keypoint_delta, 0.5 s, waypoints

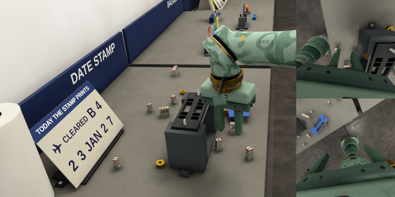R 438 172 955, 0 100 0, 60 0 80, 110. L 138 426 602, 5 100 6, -81 1 58, 32. Base. Camera 535, -7 47 88, 99 14 0

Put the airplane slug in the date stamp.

R500500500 L526527541475496498405496456
